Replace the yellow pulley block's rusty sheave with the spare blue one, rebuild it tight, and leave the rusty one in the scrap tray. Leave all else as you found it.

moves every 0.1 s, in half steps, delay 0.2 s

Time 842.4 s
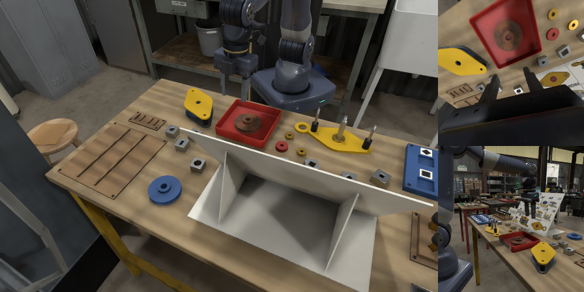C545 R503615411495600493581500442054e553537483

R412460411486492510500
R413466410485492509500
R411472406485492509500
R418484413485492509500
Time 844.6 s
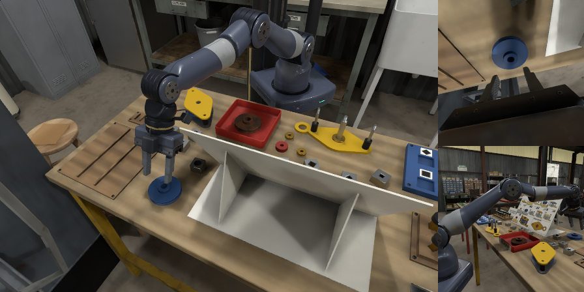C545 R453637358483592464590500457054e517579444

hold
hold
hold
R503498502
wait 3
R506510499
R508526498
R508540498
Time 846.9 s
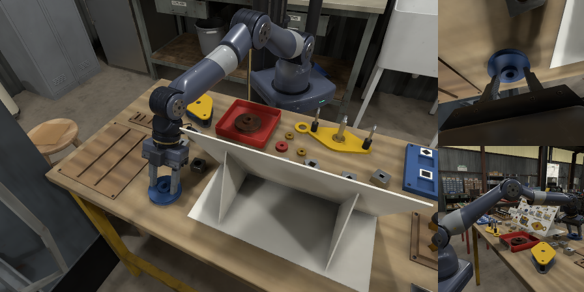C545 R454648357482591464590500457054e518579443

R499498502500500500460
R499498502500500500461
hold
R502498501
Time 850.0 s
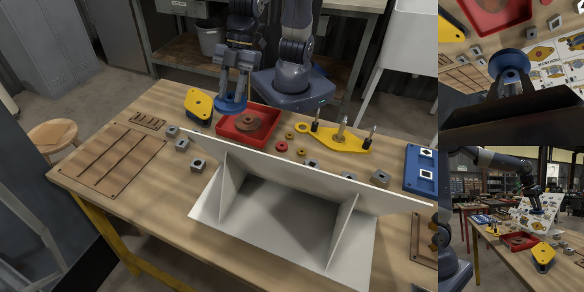C545 R505607398479591465587501450035e559534489

R636496503498504499500
R638498502
R636500500501502498500
R635502502501502498500
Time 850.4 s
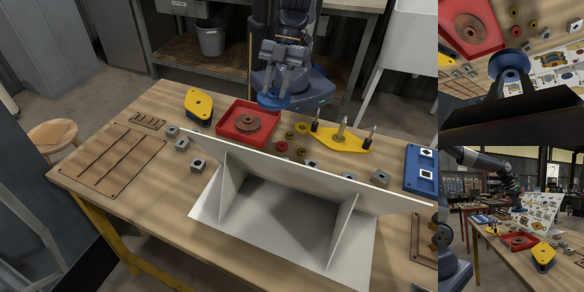C545 R534607399478591465585500448035e567533499

R638508502498502499500
R633514501498502499500
R619524501501504498500
R598534500
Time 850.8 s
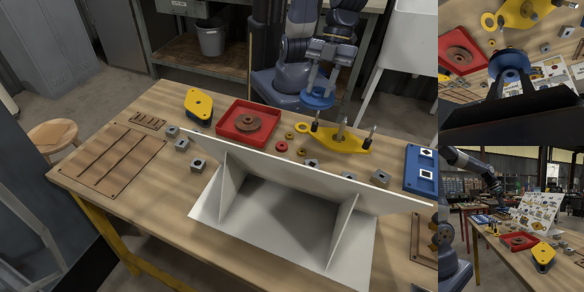C545 R562609400478591465584500446035e569533502

R560538499
R524534499
R503518499
hold
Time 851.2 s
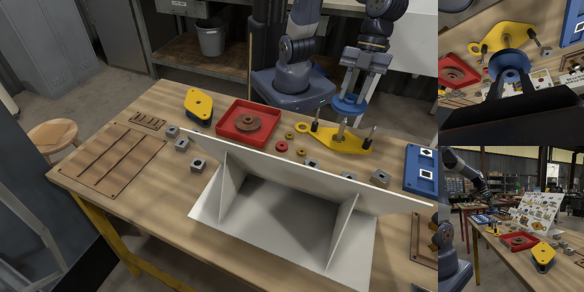C545 R583616400477591466583500445035e571533496

hold
hold
hold
hold
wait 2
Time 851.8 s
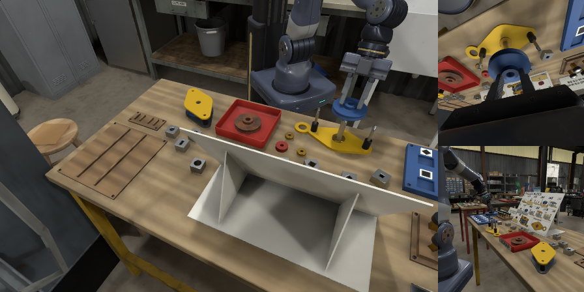C545 R583619400477591466583500445035e572533494

hold
R497496501
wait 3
R499510502
R499526502
R499538502
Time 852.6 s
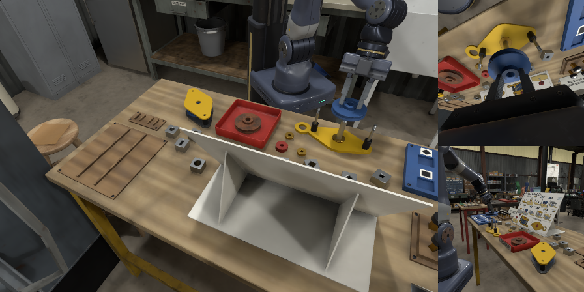C545 R583619400478591466583500445035e572533494

R499540502
R501540503
R501542503
R499542502
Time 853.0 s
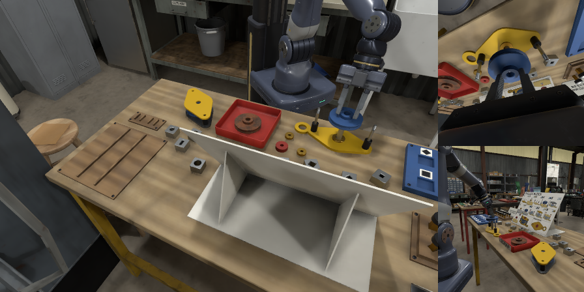C545 R583630400477591466583500445035e573534490

R499542502
R499538502
R499536502
R500526500
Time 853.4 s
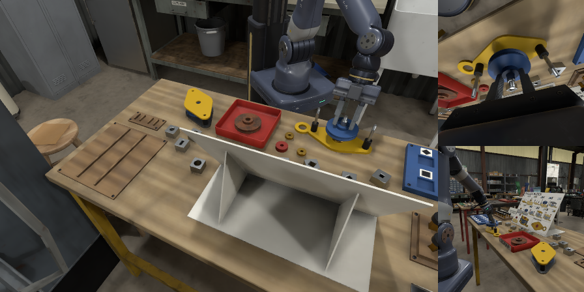C545 R583639400477591466583500445035e575535486

R502514501
R499504502
hold
hold
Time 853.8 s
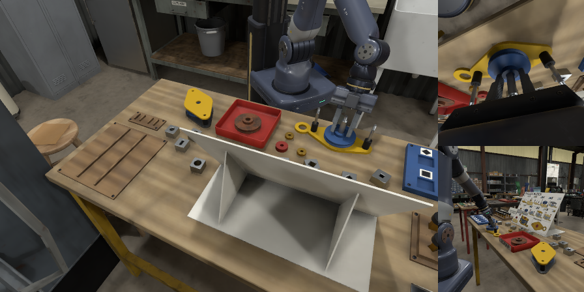C545 R583644400477591466583500445035e576536481

R499502502500500500514
R499502502500500500510
hold
hold
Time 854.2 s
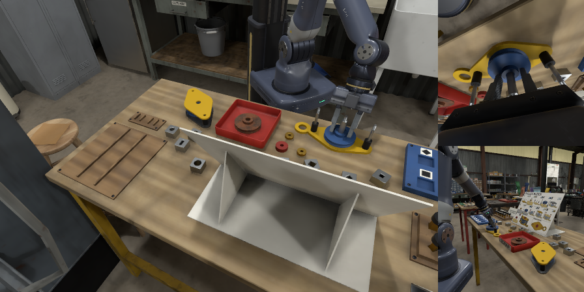C545 R583645400477591466583500445045e576536481

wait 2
R500476500500500500540
R500452500500500500540
R499432502500500500540
R496424502500500500540
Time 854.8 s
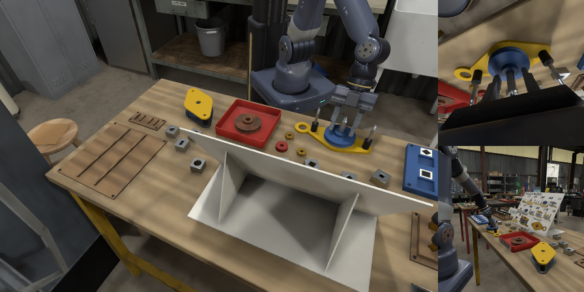C545 R583642400477591466583500445051e576536482

R493418503501498498540
R483420508504494498536
R451434520507486497500
R415450535509478497500
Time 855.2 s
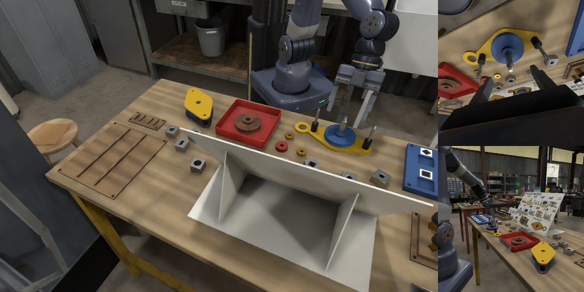C545 R582625400479592466584499446087e573534491

R391470546510474495500
R385482549512474496500
R379492550511474498500
R380498548513474499500
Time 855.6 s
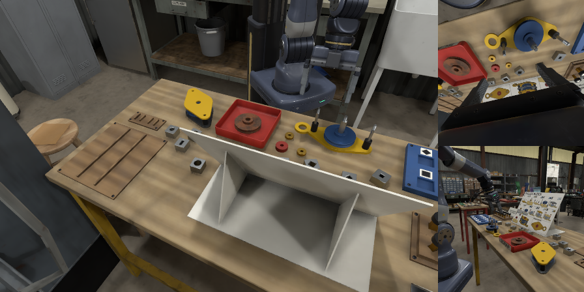C545 R563616408488594469592499461110e568533505

R382502549513474499500
R382504549514474500500
R379506550514474500500
R377510549514474500500
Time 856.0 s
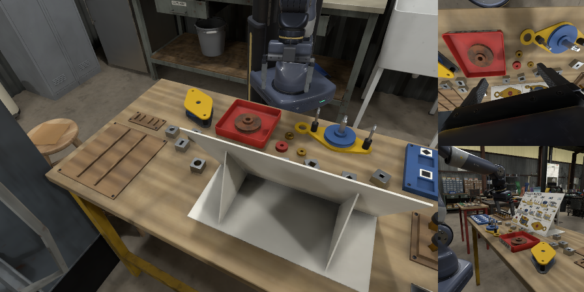C545 R538615419496597476598499480110e570533509

R379512550513474502500
R379514550515474503500
R379516550515474503500
R378522552515474503500
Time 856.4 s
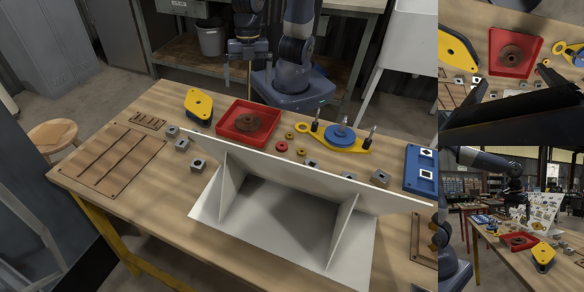C545 R512617430501599484600499499110e566533501

R379528550514474504500
R383538548514474504500
R403552539513474506500
R428562529511478505500
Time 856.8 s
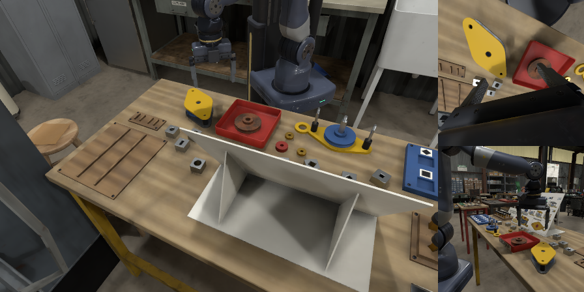C545 R484623442502600494598499521110e548536491

R461556515507488504500
R485544505503496502500
R500522500
hold
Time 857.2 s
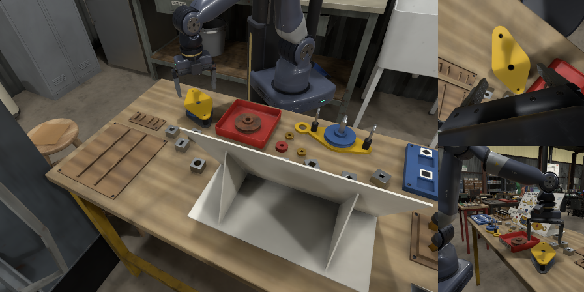C545 R474633446500600499595500531110e540539487

hold
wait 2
R500500500
hold
R501500498
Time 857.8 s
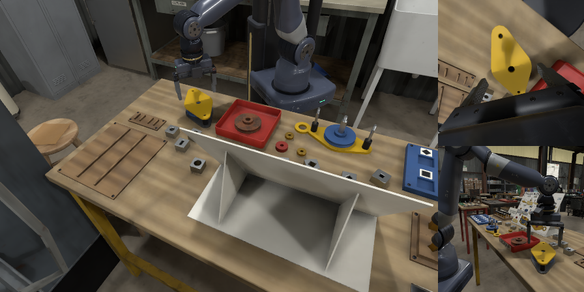C545 R474635446500600500595500531110e539539486

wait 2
R502500501
hold
R502502501
R500514500
R501530498
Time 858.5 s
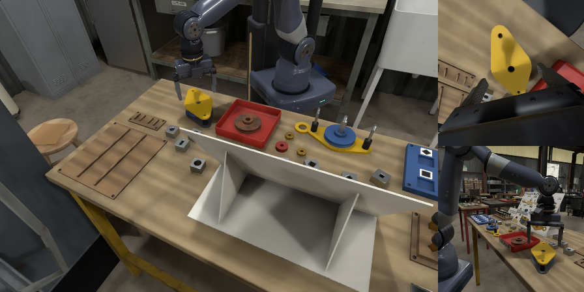C545 R474635446500600500595500531110e539539486

R503546499
R502556501
R500556500
R500548500
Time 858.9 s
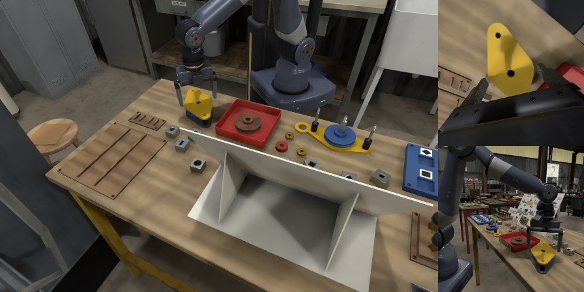C545 R474643446500600500595500531110e537541485

R501536498
R500522500
R502510501
hold
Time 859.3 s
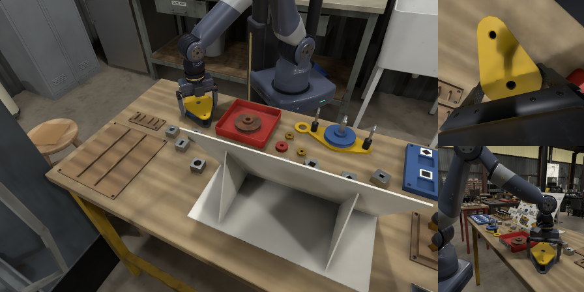C545 R474652445500600500595500531110e532543482

hold
R502500501500500500460
R502500501500500500460
R500500500500500500460
R500500500500500500460
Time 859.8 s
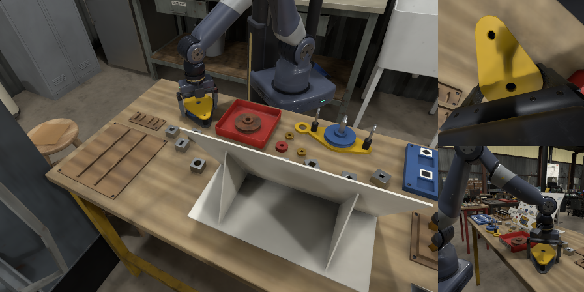C545 R474653446501600500595500531105e532544482

R500500500499500502490
R500500500500500500490
R500492500500500500490
R500476500
R500458500
R498438499
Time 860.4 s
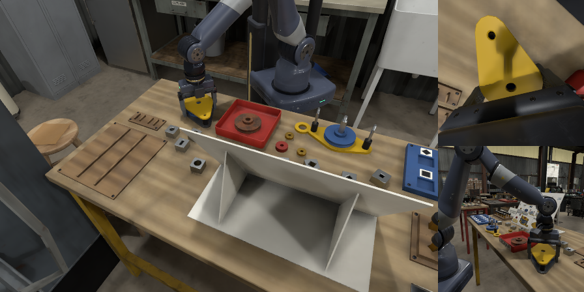C545 R474653446500600500595500531101e532544482

R501424498
R501434498
R500454500
R500476500
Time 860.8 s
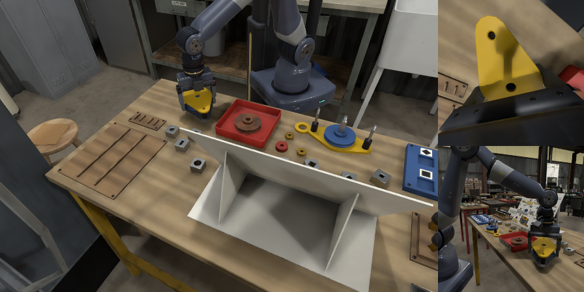C545 R474645446501600500595499531101e535541484

R502484501
hold
hold
hold
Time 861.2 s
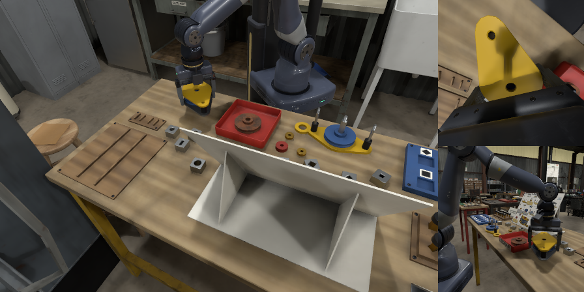C545 R474640445501600500595500531101e537540485

hold
R503486502
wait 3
R508470498500498500500
R520452494500494500500
R547438483499490502500
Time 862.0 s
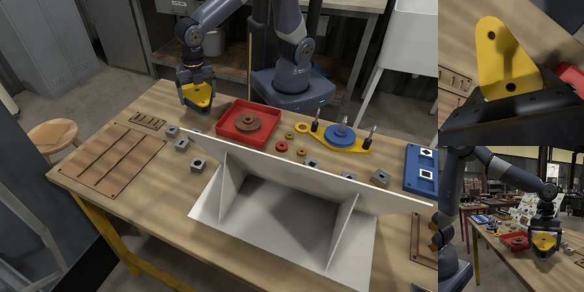C545 R474640446501600500595499531101e537540485

R572436473499486502500
R591440464500484500500
R596450463500484500500
R602456461500482500500
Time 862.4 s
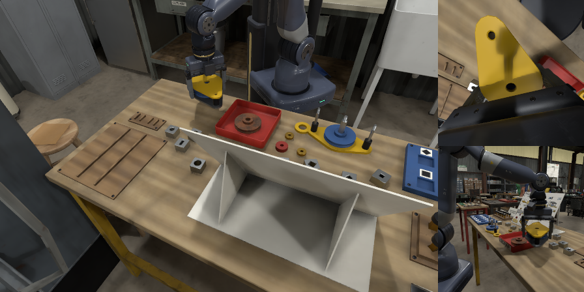C545 R486629441500600500592500540101e546537488

R604460461500482500500
R603464460500484500500
R606466459500484500500
R604466458498482499500
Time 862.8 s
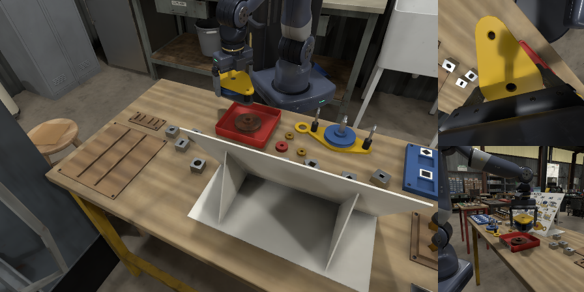C545 R507623432500600500586500551101e558534492

R606470459498482499500
R606472459498484499500
R604472458501484498500
R604474458501482498500
